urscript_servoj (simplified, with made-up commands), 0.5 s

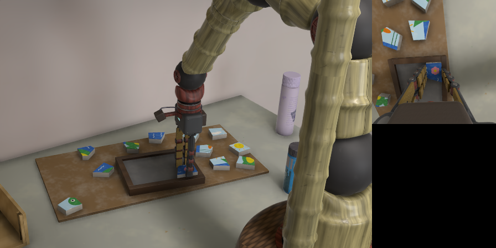R joints 15 10 61 71 0 37 99, 567 -139 56, 1 0 -100, -91 41 -1, 43. Torso joints 360. Camera -343 728 851, 64 -61 -47, -67 -74 4
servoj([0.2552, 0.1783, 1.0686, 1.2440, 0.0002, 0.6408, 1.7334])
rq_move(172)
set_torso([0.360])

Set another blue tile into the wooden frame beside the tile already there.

servoj([0.2694, 0.1633, 1.0512, 1.2465, -0.0046, 0.6624, 1.7311])
rq_move(144)
